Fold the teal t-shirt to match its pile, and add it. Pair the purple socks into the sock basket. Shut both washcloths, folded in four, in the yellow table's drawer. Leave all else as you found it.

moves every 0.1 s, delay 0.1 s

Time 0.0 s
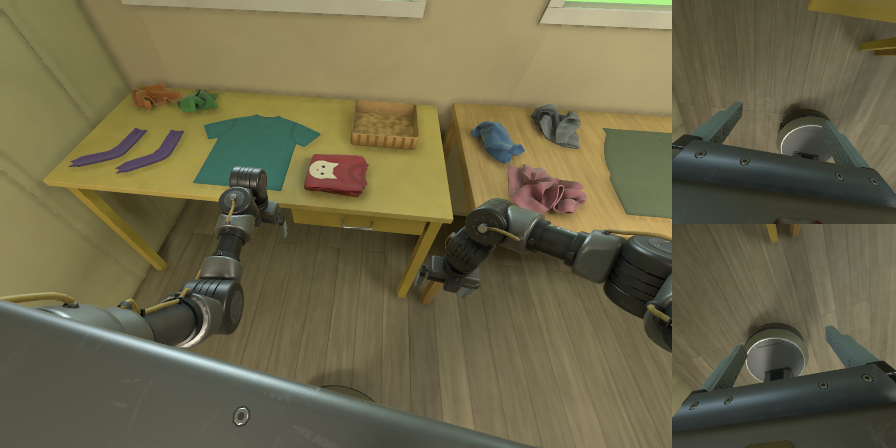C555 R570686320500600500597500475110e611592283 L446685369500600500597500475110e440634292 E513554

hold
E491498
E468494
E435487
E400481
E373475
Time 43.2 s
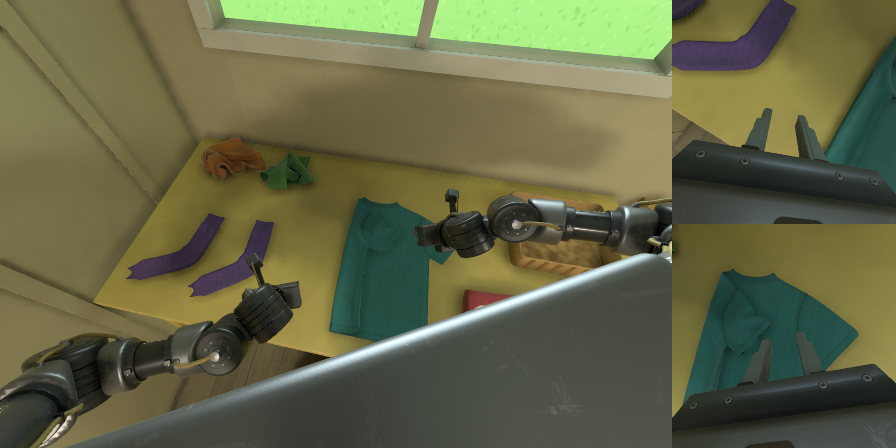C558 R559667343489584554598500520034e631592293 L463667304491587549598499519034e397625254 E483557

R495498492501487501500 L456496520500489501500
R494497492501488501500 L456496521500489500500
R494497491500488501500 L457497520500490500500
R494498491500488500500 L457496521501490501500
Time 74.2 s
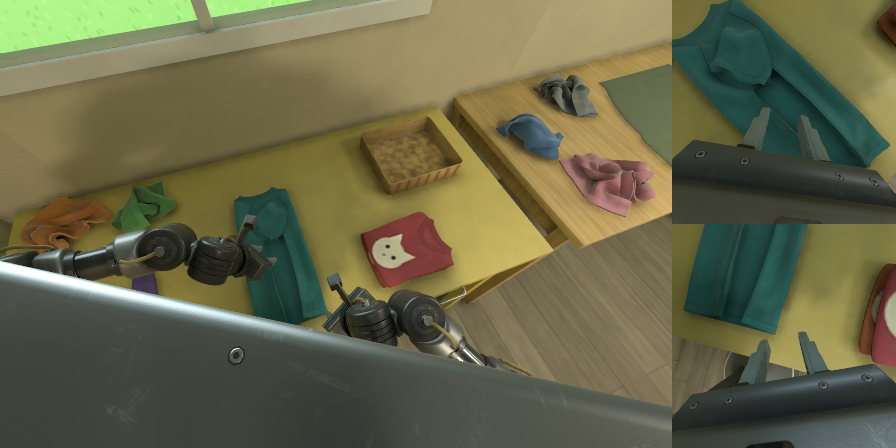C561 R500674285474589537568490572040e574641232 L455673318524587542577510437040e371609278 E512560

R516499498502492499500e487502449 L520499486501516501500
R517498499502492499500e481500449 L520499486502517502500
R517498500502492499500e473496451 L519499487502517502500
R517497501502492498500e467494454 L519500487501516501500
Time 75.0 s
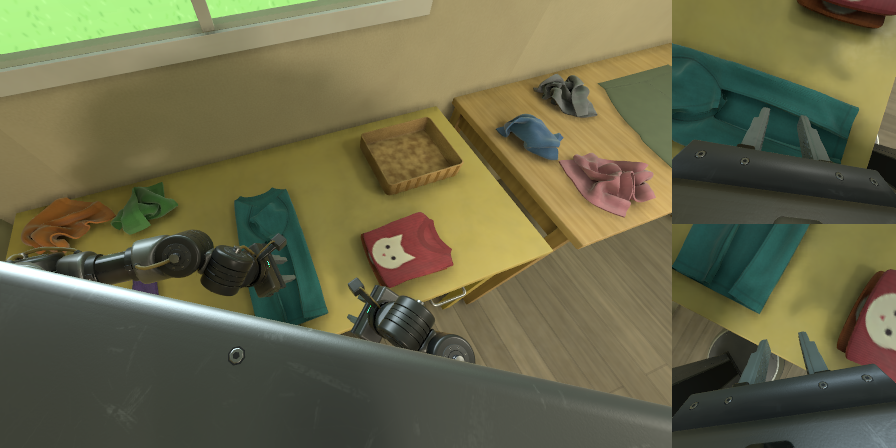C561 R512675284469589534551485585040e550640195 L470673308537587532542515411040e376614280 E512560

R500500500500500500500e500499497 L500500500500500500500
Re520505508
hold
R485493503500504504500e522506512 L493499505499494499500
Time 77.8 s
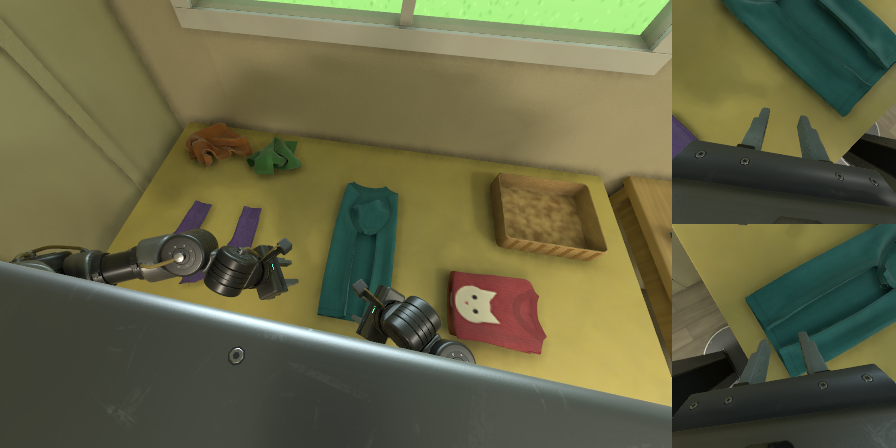C561 R513675284468588534548484586040e544638193 L471674307538587530536516408040e378614281 E512560

R496493510504499501500
R491487517507497502500e517507517
R486481523510495503500e526509526
R483478523512494504500e538510534
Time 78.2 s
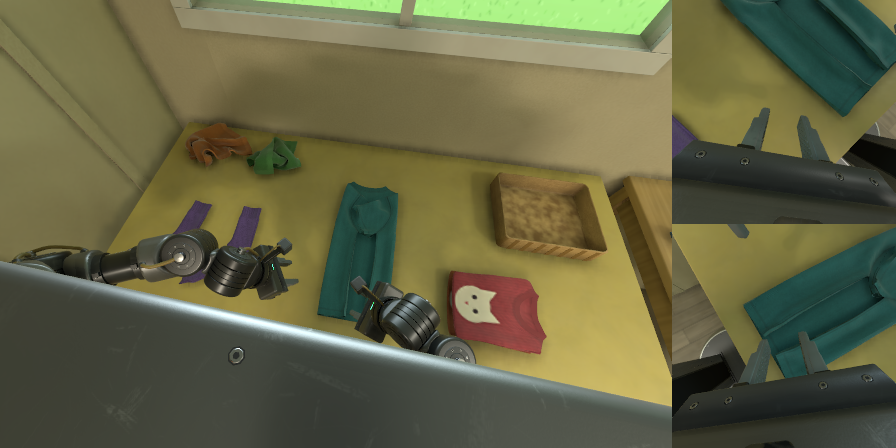C561 R511672288467586538547480586040e548640196 L471674307538587530536516408040e378614281 E512560

R481478521512492505500e545508541
R482481513510490505500e551504547
R486487505507488505500e557498552
R494495496503488503500e561491554
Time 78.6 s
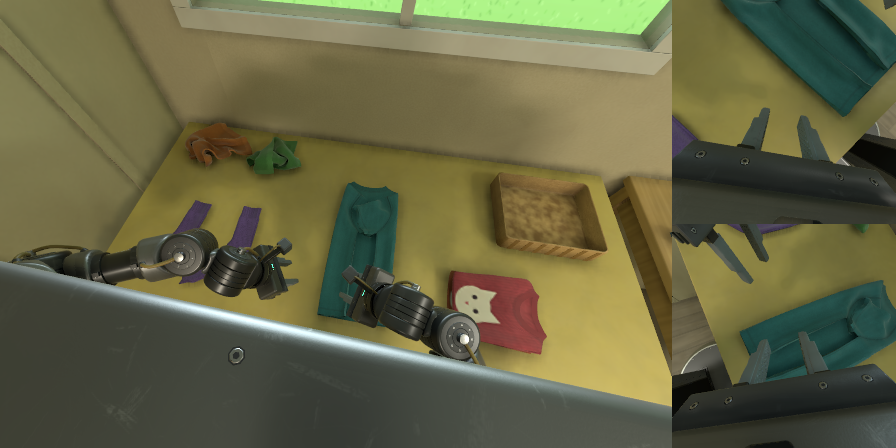C561 R505664296458578547540469586040e566643212 L471674307538587530536516408040e378614281 E512560

R505504489498488501500e562484553
R517512485494489499500e561477551
R530519482491492496500e558472547
R539521482489495494500e553470541
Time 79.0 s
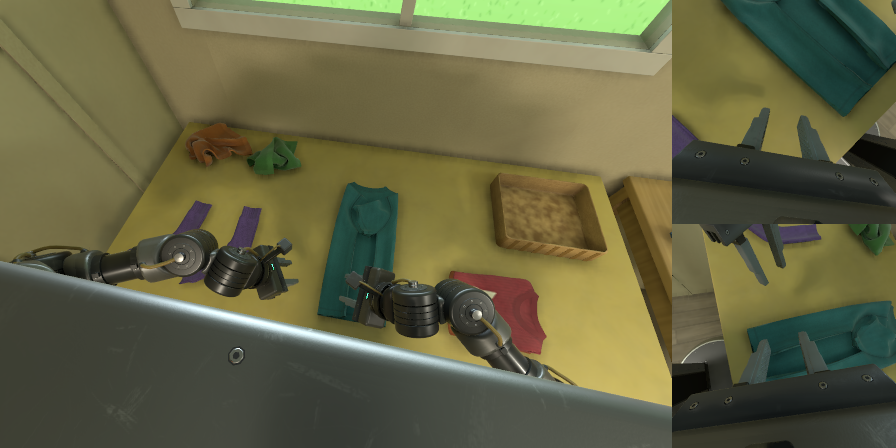C561 R506664293450577540526470592040e590638232 L471674307538587530536516408040e378614281 E512560

R543520484489497492500e546469534
R543517486489499492500e537471527
R537513489491501493500e528476519
R527508492493501495500e519483513
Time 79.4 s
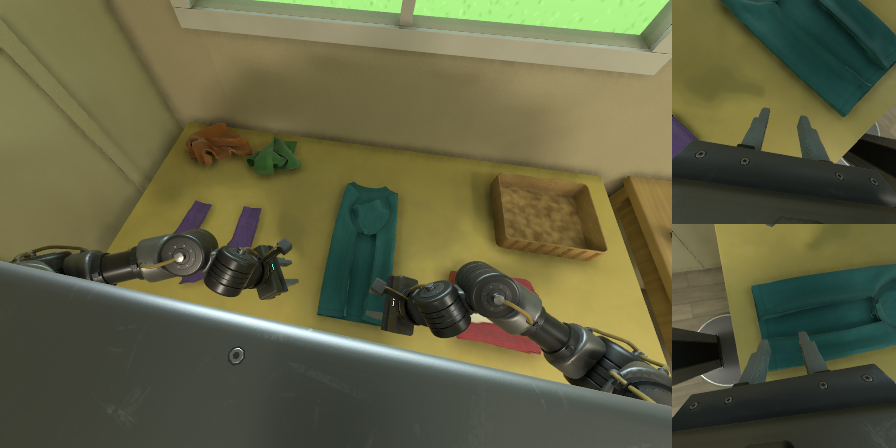C561 R522672286456586526520481596040e609626245 L471674307538587530536516408040e377614281 E512560

R515504496496501497500e509490508
hold
hold
hold
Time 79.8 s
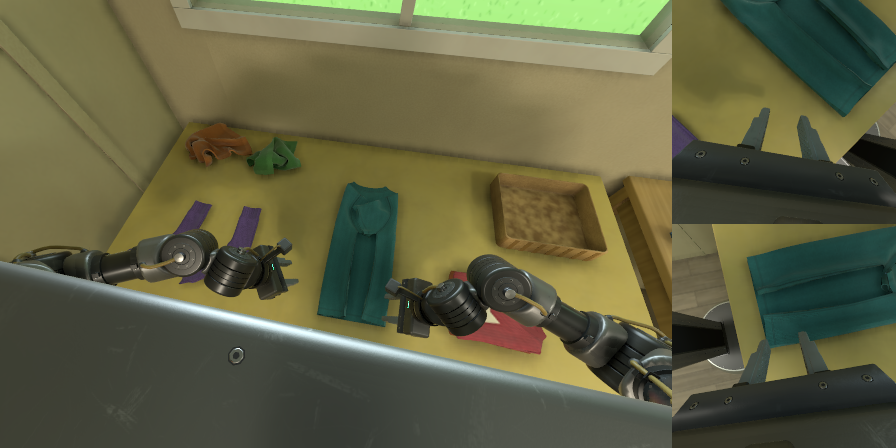C561 R529674284461590521521486597040e614622248 L471674307538587530536516408040e377614281 E512560

R500500500
L501500500500500500497
L503500498500503500497
L507500495500506501500
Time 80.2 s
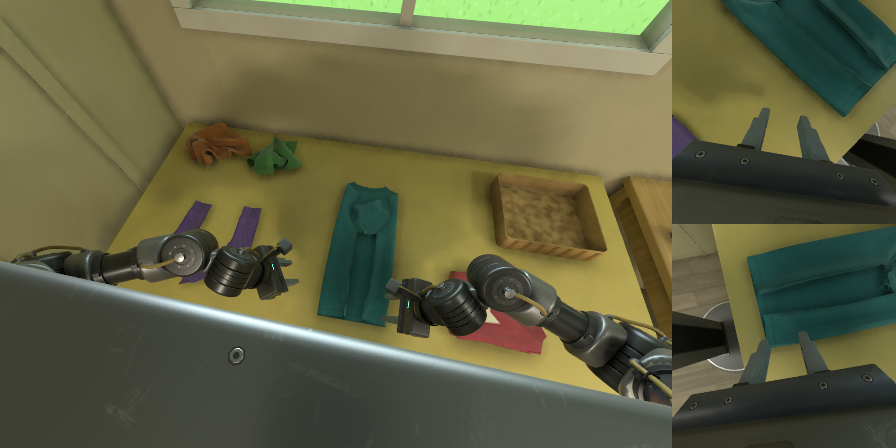C561 R529674284461590521520486597040e614622248 L471674307538587530536516408039e378614281 E512560

L512500491500510501500
L516500487499514501500
L518500486499516501500
L519500485499516501500
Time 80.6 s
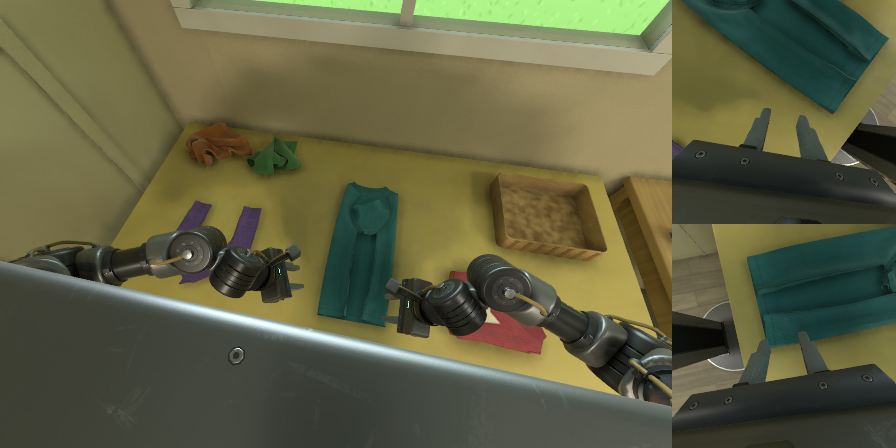C561 R529674284461590521520486597040e614622248 L477674303541588523521516403037e381615284 E512560

L519501485499516502500
L519501485499517502500
L518500486499517501500
L518500486499516501500
